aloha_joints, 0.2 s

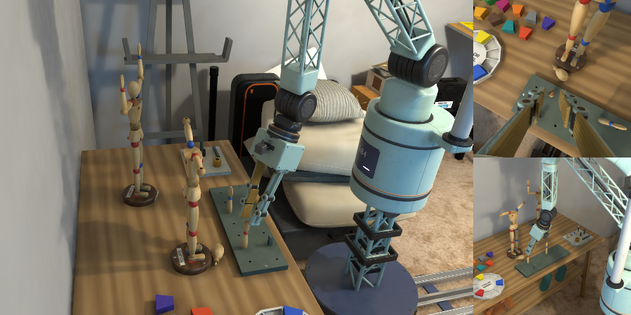R joints -19 45 136 -5 -23 6, 643 224 139, 33 15 -93, 33 -94 -4, 34. Torso joints 229. Camera 1000 1130 889, -27 -82 -50, -96 28 7
[-0.332, 0.786, 2.373, -0.094, -0.395, 0.100, 0.19, 0.229]

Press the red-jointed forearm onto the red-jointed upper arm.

[-0.331, 0.837, 2.377, -0.089, -0.462, -0.001, 0.19, 0.229]
